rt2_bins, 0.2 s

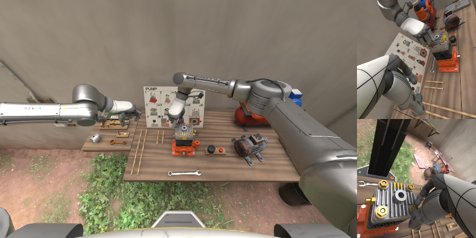R 589 6 218, 0 -1 -100, -83 56 0, 1, tips 18 38 122, 20 63 123, 7 47 71, -11 45 63. L 549 235 278, 0 0 -100, -61 79 0, 13, tips 16 -30 122, 18 -72 123, 7 -47 80, -11 -43 71. Base. Head 0 49. Camera 135 2 781, 66 0 -75, 0 -100 0

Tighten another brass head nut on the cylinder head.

0 128 128 128 126 128 109 255 128 128 128 128 128 128 128 129 126 128 128 127 128 128 128 128 128 128 221 128 128 128 128 128 128 128 128 128 128 128 128 128 128 128 128 128
